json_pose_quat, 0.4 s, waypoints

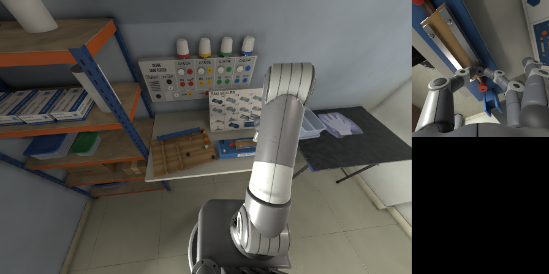R 592 -165 950, 0 0 -100, 90 -43 0, 17, tips 0 -22 175, 30 97 175, 0 18 177, -30 97 176. Base. Camera 15 157 1684, 61 1 -79, 2 -100 0
{"arm": {"position": [0.592, -0.165, 0.950], "rotation": [0.001, -0.847, -0.532, -0.002], "gripper": 0.017, "thumb": [0.000, -0.022, 0.175], "index": [0.030, 0.097, 0.175], "middle": [0.000, 0.018, 0.177], "ring": [-0.030, 0.097, 0.176]}, "base": [0.000, 0.000, 0.000]}

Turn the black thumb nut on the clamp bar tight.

{"arm": {"position": [0.592, -0.163, 0.950], "rotation": [0.000, -0.959, -0.283, -0.001], "gripper": 0.022, "thumb": [0.000, -0.026, 0.175], "index": [0.030, 0.099, 0.175], "middle": [0.000, 0.021, 0.178], "ring": [-0.030, 0.099, 0.175]}}
